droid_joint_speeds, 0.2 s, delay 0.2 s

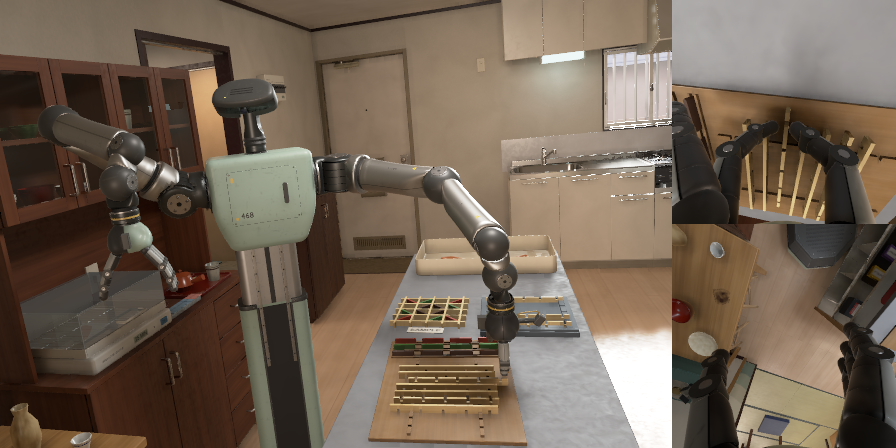R joints -23 134 30 120 -68 33 57, 445 -327 356, 0 0 -100, 0 100 0, 126, tips 0 -75 145, 23 74 147, 0 74 147, -23 74 147. L joints 85 42 -113 52 -73 11 -103, 586 467 60, -10 5 -99, 90 -42 -11, 12, tips 0 16 145, 23 -102 130, 0 -14 146, -23 -103 129. Torso joints 831. Base. Camera 1659 -128 687, -96 20 -20, 23 97 -11

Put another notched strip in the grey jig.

[0.01, 0.00, 0.00, 0.01, 0.00, 0.00, 0.00, 0.00, 0.000, 0.000, 0.000, 0.000, 0.000, 0.000, 0.000, 0.000, 0.000, 0.000, 0.000, 0.000, -0.09, -0.06, -0.02, -0.12, 0.08, 0.03, -0.03, 0.91, 0.000, 0.000, 0.000, 0.000, 0.000, 0.000, 0.000, 0.000, 0.000, 0.000, 0.000, 0.000, 0.000, 0.000, 0.000, 0.00]
